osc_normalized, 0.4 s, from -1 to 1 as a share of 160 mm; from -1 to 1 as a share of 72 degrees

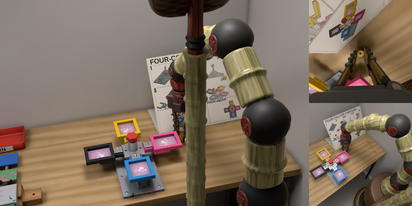R 553 136 35, 1 0 -100, -51 -86 -1, 23. Camera -799 341 1059, 84 -7 -54, -11 -99 -5

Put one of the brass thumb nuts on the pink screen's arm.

[-0.053, 0.075, 0.415, 0.007, -0.022, 0.000, 0.81]
